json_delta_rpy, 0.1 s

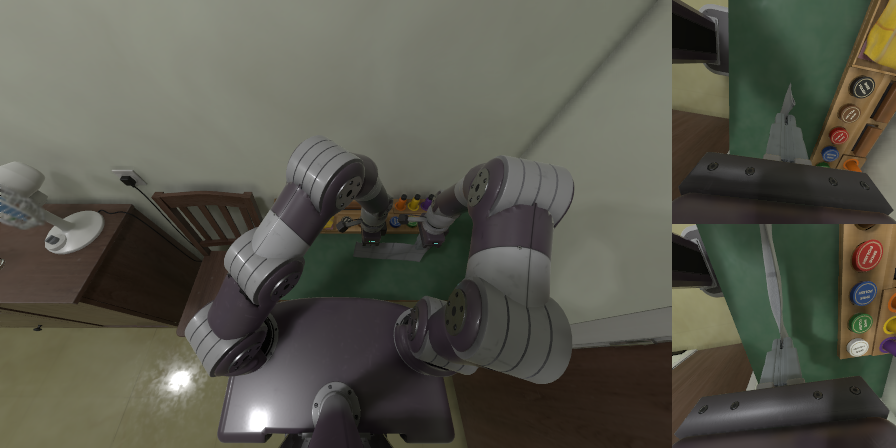R 352 -279 171, 0 0 -100, 100 0 0, 2. L 359 -101 171, 0 1 -100, 100 0 0, 2. Base. Head 0 58. Camera 11 -2 847, 53 0 -85, 0 -100 0

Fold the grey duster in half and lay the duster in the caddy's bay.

{"right": {"position": {"x": 0.0, "y": 1.0, "z": 0.0}, "grip": 0.03}, "left": {"position": {"x": 0.0, "y": 1.0, "z": 0.0}, "grip": 0.03}}
